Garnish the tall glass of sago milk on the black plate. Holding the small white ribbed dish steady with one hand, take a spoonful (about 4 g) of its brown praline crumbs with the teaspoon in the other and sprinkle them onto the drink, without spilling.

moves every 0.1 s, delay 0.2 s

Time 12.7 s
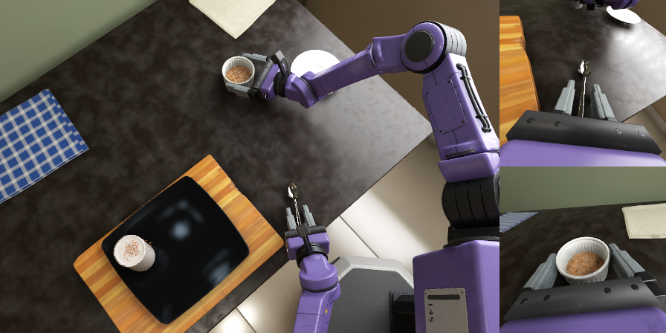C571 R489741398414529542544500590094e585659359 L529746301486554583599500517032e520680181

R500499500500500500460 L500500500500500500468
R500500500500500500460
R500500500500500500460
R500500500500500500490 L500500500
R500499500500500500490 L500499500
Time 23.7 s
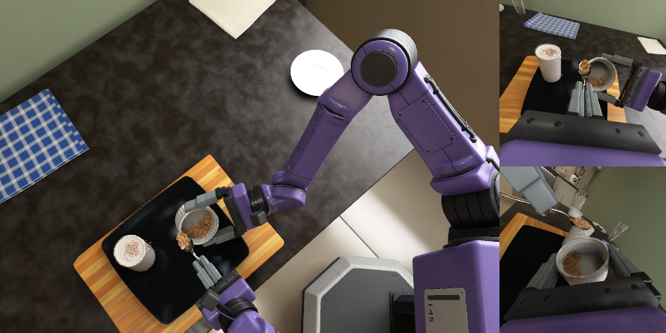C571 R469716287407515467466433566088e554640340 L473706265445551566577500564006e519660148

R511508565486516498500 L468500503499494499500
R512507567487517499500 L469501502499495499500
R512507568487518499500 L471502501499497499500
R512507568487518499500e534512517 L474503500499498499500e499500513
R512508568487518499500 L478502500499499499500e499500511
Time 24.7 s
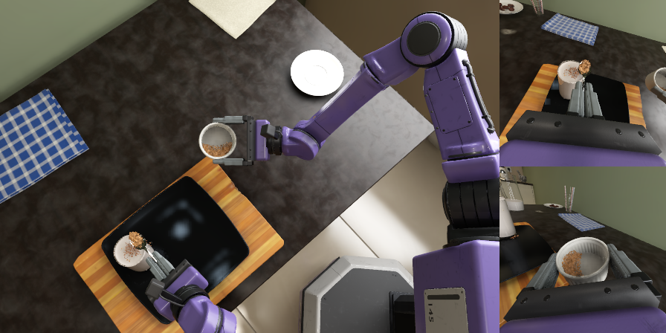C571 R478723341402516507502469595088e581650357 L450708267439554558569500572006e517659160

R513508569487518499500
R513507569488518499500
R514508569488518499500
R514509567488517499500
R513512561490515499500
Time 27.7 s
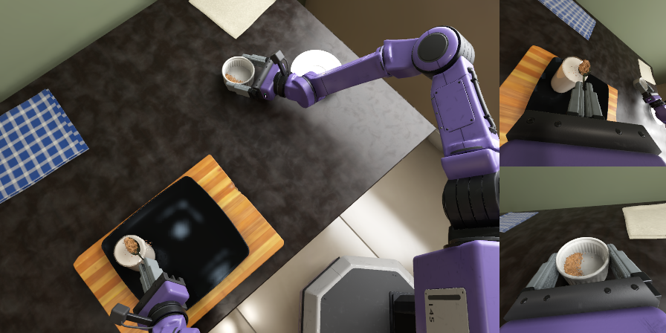C571 R488741398414529541543500590088e592665360 L447707264458558570561461569006e517661157

L500499500508498487500
L499499500507498489500
L499500499507498489500
L498499499507498490500
L499499499507498489500
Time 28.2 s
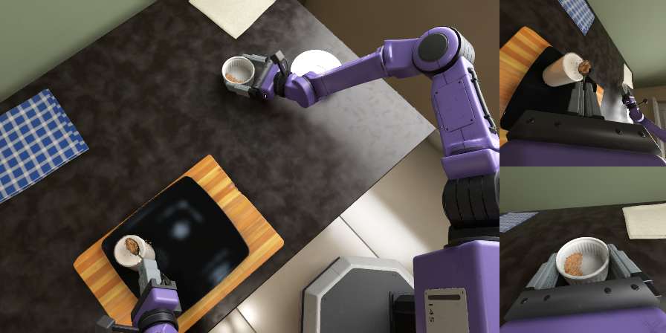C571 R488741398414529541543500590088e593665360 L447706264467556576548441565006e517667156

L499499500507498489500
L499499500506498489500
L499499500506498490500
L499499499506498491500
L499499499507498491500
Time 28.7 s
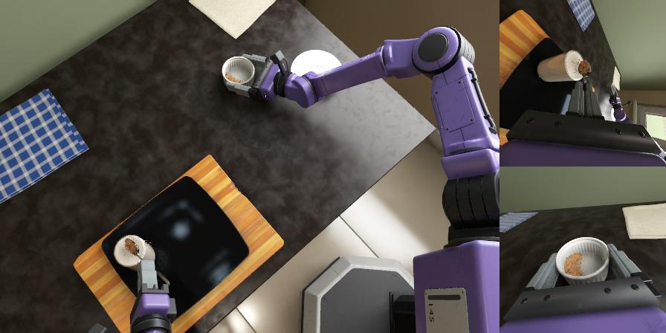C571 R488741398414529541543500590088e593665360 L447705264474553580536428559006e517671157

L498499499507498492500
L498499499506498492500
L499499500506498492500
L499499499506497492500
L499499499507497492500
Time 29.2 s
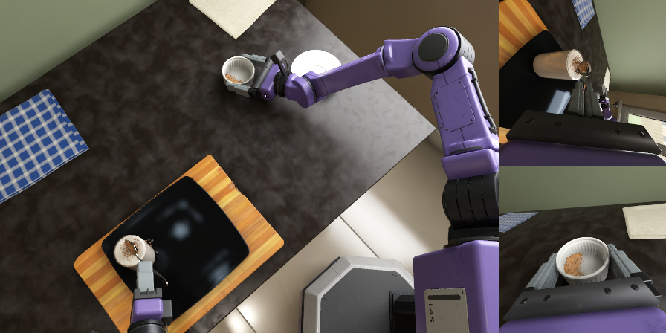C571 R488741398414529541543500590088e593665360 L446705263478549585524419553006e517674157

L498499499507497492500
L498499499507498491500
L498499499506498491500
L499500499507497491500
L499500499508497490500
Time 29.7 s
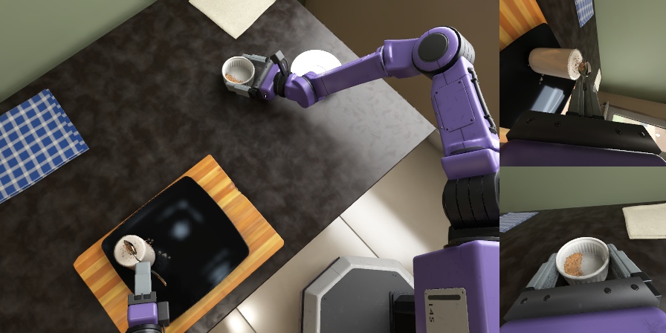C571 R488741398414529541543500590088e593665360 L446705263480543588512412545006e518677157

L498499499509496489500
L497498498510496487500
L497499498510495487500
L498499498508496489500
L499500499506497492500
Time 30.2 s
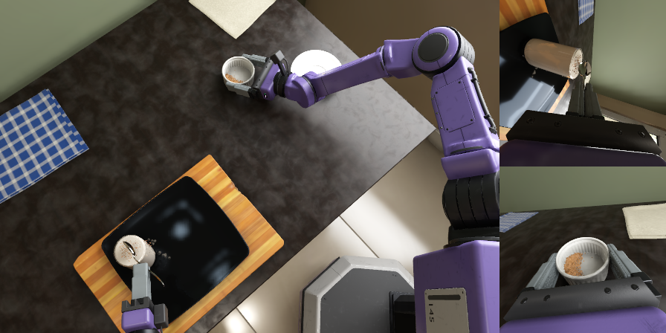C571 R488741398414529541543500590088e593665360 L445704263482534592495406534006e518681157

hold
L499499500502499498500
hold
L500500500
hold
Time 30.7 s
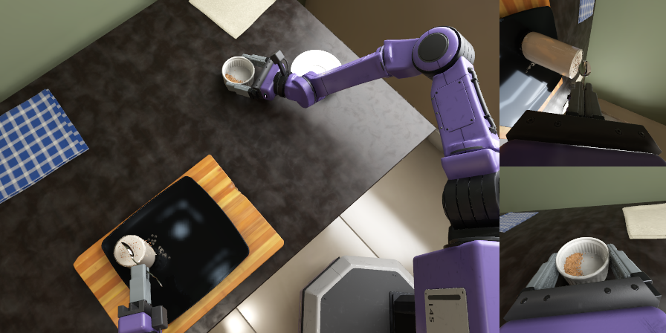C571 R488741398414529541543500590088e593665360 L444704262481529594485405527006e519683157

hold
hold
hold
hold
hold
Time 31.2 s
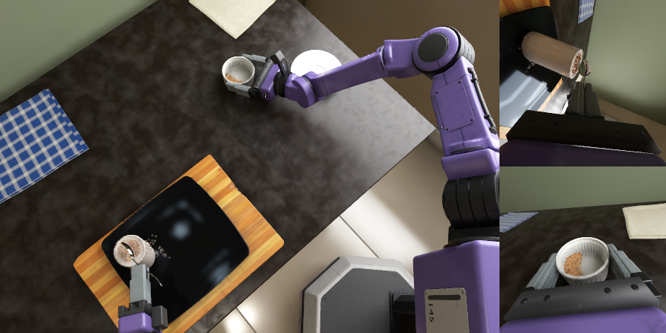C571 R488741398414529541543500590088e593665360 L445704262481529594485405527006e519683157

hold
hold
hold
hold
hold
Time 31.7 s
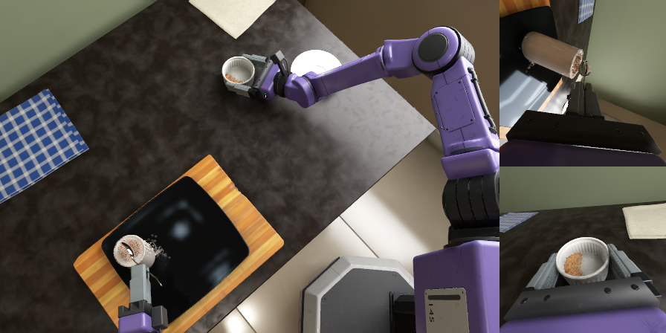C571 R488741398414529541543500590088e593665360 L445704262481529594485405527006e519683157

hold
hold
hold
hold
hold
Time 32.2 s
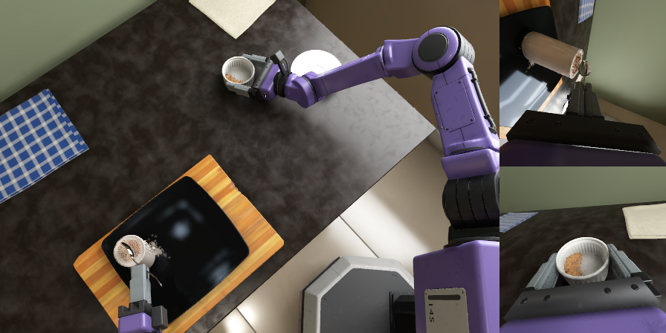C571 R488741398414529541543500590088e593665360 L445704262481529594485405527006e519683157

hold
hold
hold
hold
hold
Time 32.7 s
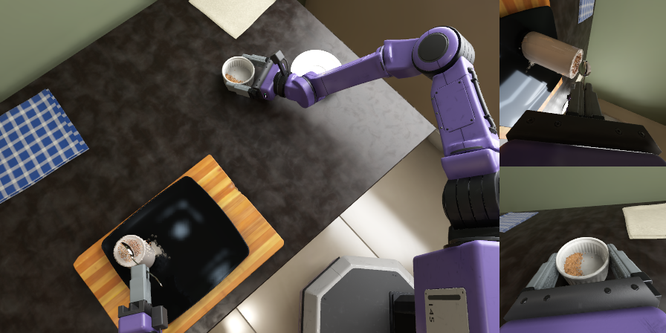C571 R488741398414529541543500590088e593665360 L445704262481529594485405527006e519683157

hold
hold
hold
L504499502499502503500
L511497505497504507500
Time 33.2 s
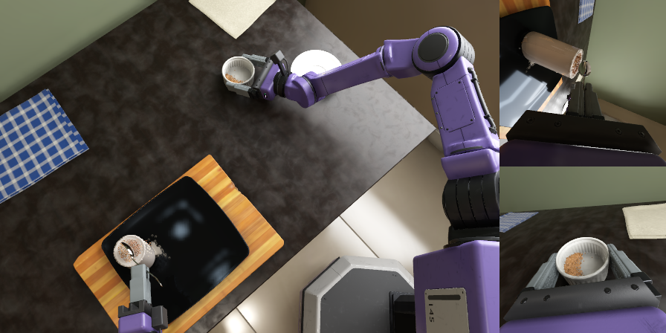C571 R488741398414529541543500590088e593665360 L445704262481529594485405527006e519683157

L521495509495507514500e501500492
L529493513493510521500
L537495516492513526500
L544498519491515528500
L549506522491515529500
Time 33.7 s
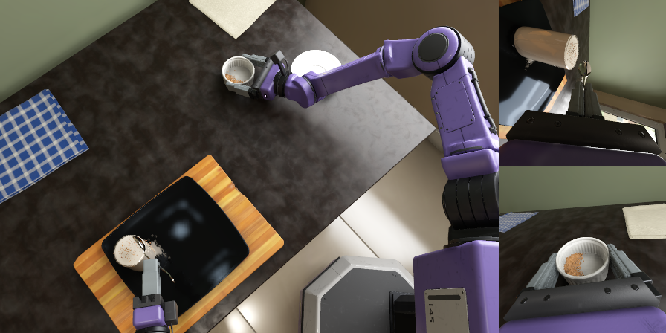C571 R488741398414529541543500590088e593665360 L450703265483532593500405532006e519683155

L553513524491515529500
L556519525491515529500
L556521525490515529500
L557521525490515529500e496484506
L557522525490515529500
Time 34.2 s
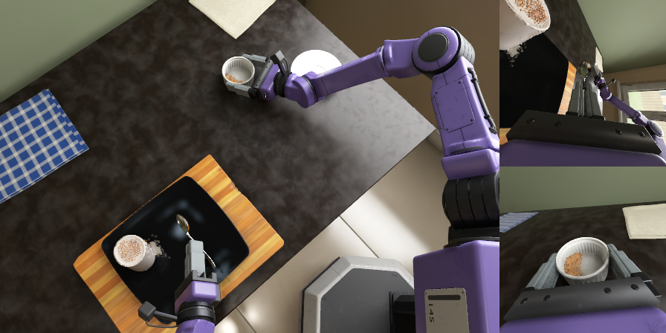C571 R488741398414529541543500590088e593665360 L473707275489539591550423540006e519680151

L557522525491515528500
L556524525491515528500e495479523
L555526524491514526500e498502523
L553529524492512524500
L550532523494510521500
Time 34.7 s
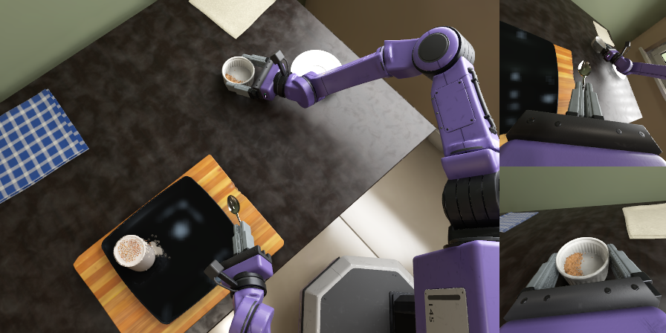C571 R488741398414529541543500590088e593665360 L497716286490548587584458533006e517671157

L548534523495509518500
L546536522495508517500
L545537520495507515500e513540525
L539537517496506513500
L530536513497505510500
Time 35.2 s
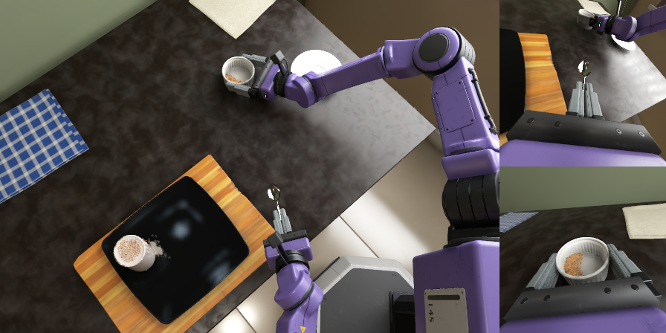C571 R488741398414529541543500590088e593666360 L519731296488553584597488522006e519683167

L518532508
L509525504499502503500
L503517501
L501510500
hold
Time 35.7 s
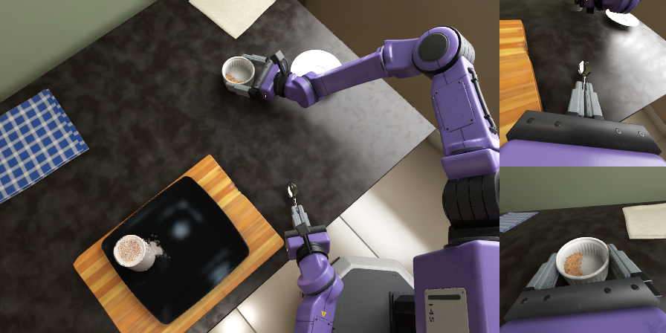C571 R488741398414529541543500590088e593665360 L528744301486555583599499517006e524695174

hold
hold
R500501500500500499510 L500500500500499500528
hold
hold
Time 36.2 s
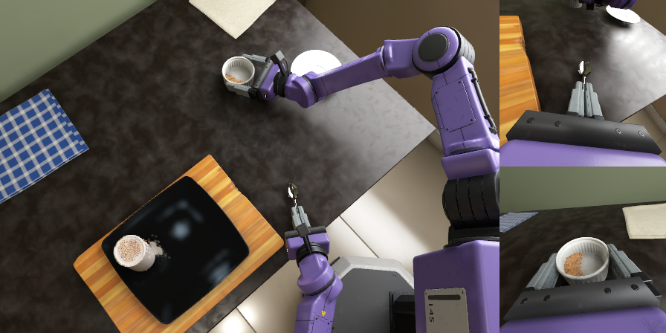C571 R488741398414529541543500590089e593665360 L529746301486555582599499517006e524696175

hold
hold
R503498498e501497500 L500496498e500501500
R508497495e501490500 L500492496e500501498
R516492491 L501484493e495492492
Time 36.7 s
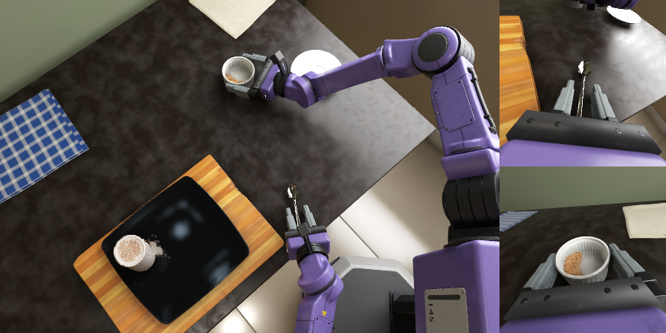C571 R489742398414530541543500590094e592665360 L529746301486555582598500518034e524697175

R524488487 L502477489e493487489
R529480486 L502473487
R531474487e488447488 L502471486
R528469489e486447484 L502471487
R523466491e484449480 L502471488
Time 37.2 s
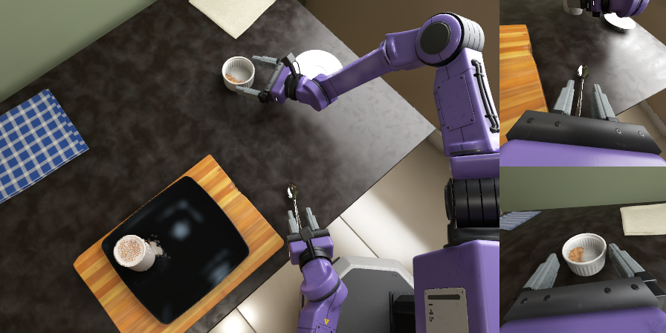C571 R497737394414530541543500590094e590653359 L529738297486555582598499518034e523694171

R518464492e484452477 L502468487
R515464493e485456475 L503467487
R511469494e487464477 L502470488
R508476495e490474482 L502477491
R504486497e494485489 L501486495
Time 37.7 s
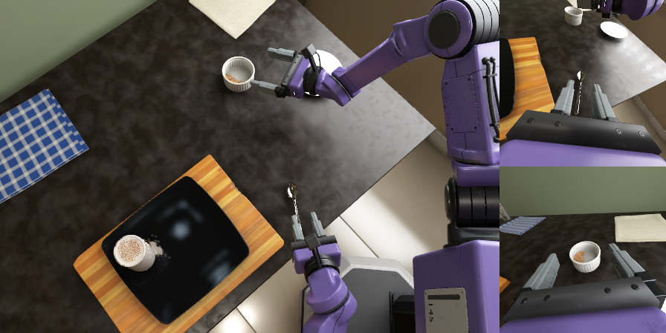C571 R506722390414530541543500590094e584631351 L530725292486555582598499518034e519686166

hold
hold
hold
hold
hold
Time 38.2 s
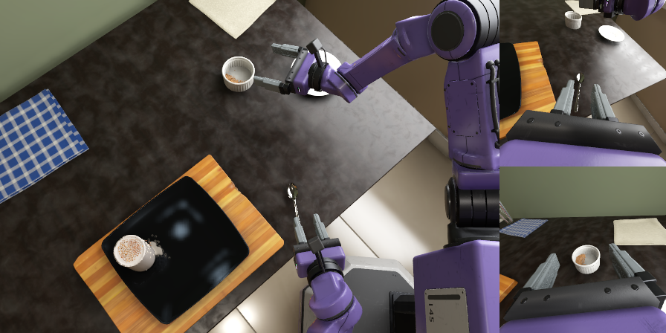C571 R508718389414530541543500590094e582624346 L531720290486555582598499518034e518682164

hold
hold
hold
hold
hold
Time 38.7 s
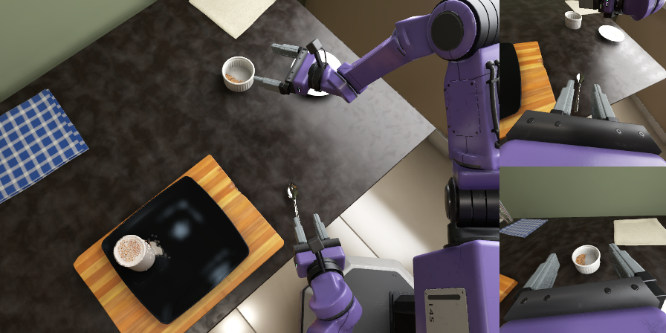C571 R508718389414529541543500590094e582624346 L531720290486555582598499518034e518682164

hold
hold
hold
hold
hold
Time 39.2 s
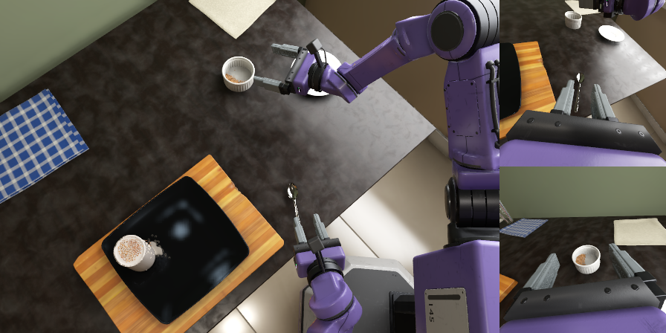C571 R508718389414529541543500590094e582624346 L531720290486555582598499518034e518682164

hold
hold
hold
hold
hold
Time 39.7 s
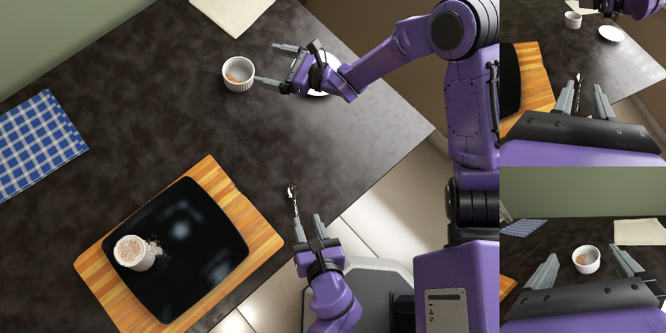C571 R508718389414529541543500590094e582624346 L531720290486555582598499518034e518682164

done
